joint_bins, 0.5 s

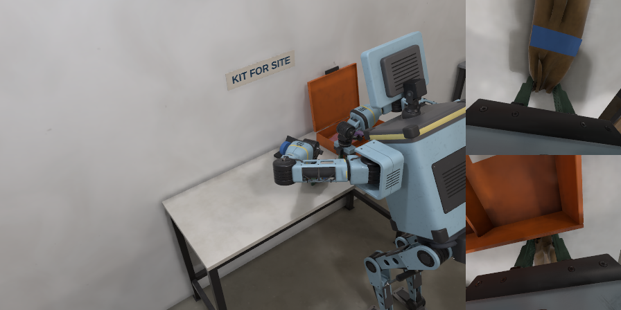R joints 116 8 -104 95 -93 76 -5, 441 28 12, 0 1 -100, -100 -4 0, 33. L joints 115 56 -103 118 -99 78 -25, 435 259 12, 0 1 -100, -100 -1 0, 38. Torso joints 398. Base. Camera -715 1165 1213, 76 -33 -56, -48 -87 -13

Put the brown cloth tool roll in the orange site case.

128 128 128 128 128 128 128 60 127 129 128 128 127 127 128 67 128 128 128 128
